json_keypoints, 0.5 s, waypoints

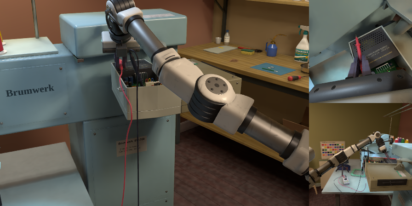R 752 -508 252, 4 -54 -84, -100 -8 1, 10. Camera 727 626 565, -7 -93 -37, -100 7 0
{"arm": {"points": [748.0, -442.8, 352.7, 767.3, -506.4, 251.7, 737.5, -508.7, 251.8]}}

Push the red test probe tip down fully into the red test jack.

{"arm": {"points": [747.8, -441.5, 353.2, 764.5, -504.5, 251.7, 739.7, -506.5, 251.9]}}
